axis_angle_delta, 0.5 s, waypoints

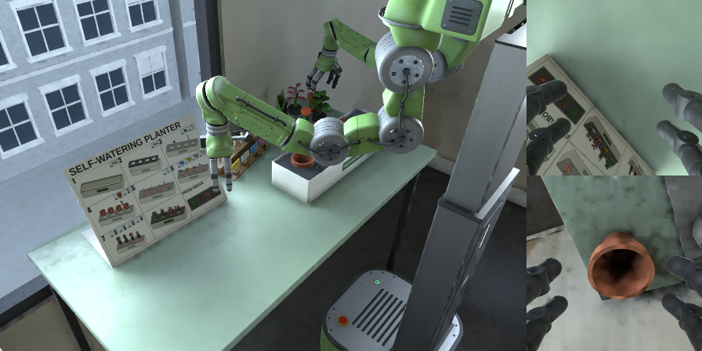R 653 -328 920, 16 -4 -99, 27 96 0, 85, tips 18 -50 146, 18 51 147, -18 50 147, -18 -51 147. L 429 446 999, 0 0 -100, -76 65 0, 78, tips 18 47 146, 18 -47 147, -18 -47 147, -18 47 147. Base. Camera -309 1069 1744, 54 -58 -61, -73 -68 0

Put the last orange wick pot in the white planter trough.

right position: 2.2 0.3 -3.2; rotation: -0.25 -0.25 0.93 1.1; gripper: 8.6; thumb: 0.0 0.1 0.0; index: 0.0 0.1 0.0; middle: 0.0 0.0 0.0; ring: 0.0 0.0 0.0
left position: 0.0 0.0 0.0; gripper: 7.7; index: 0.0 0.0 0.0; middle: 0.0 0.0 0.0; ring: 0.0 0.0 0.0
base: 0.0 0.0 0.0
